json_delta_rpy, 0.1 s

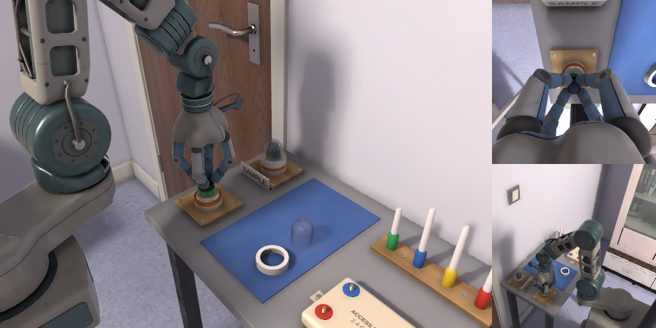R 466 58 77, 0 0 -100, -74 -67 0, 21, tips 0 -19 157, 19 0 157, 0 21 157, -21 0 157. Camera 75 -551 591, 52 64 -56, 75 -66 -4

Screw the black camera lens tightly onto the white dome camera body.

{"arm": {"grip": 0.18, "thumb": {"thumb_x": 0.0, "thumb_y": -2.6, "thumb_z": 0.0}, "index": {"index_x": 2.5, "index_y": 0.0, "index_z": 0.1}, "middle": {"middle_x": 0.0, "middle_y": 2.7, "middle_z": 0.1}, "ring": {"ring_x": -2.6, "ring_y": 0.0, "ring_z": 0.2}}}
